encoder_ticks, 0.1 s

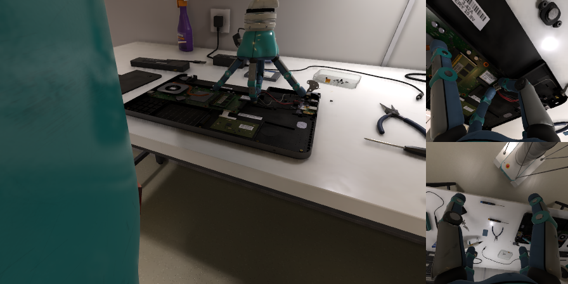R joints 118 27 -74 77 115 -97 -12, 418 22 316, 0 0 -100, 0 100 0, 126, tips 0 -73 123, 72 0 123, 0 72 123, -72 0 123. L joints 35 73 -35 99 -96 86 65, 429 423 23, -3 -12 -99, 79 60 -10, 11, tips 0 12 123, 94 0 111, 0 -12 123, -95 0 110. Torso joints 363. Camera 122 76 210, 41 71 -57, 87 -50 0
3388,2350,1208,2929,3358,947,1912,126,0,-73,123,72,0,123,0,72,123,-72,0,123,2445,2877,1649,3174,956,3025,2789,11,0,12,123,94,0,111,0,-12,123,-95,0,110,363

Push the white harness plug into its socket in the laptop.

3388,2350,1208,2929,3358,947,1912,126,0,-73,123,72,0,123,0,72,123,-72,0,123,2464,2870,1633,3179,933,3044,2805,14,0,14,123,97,0,108,0,-14,123,-96,0,108,363
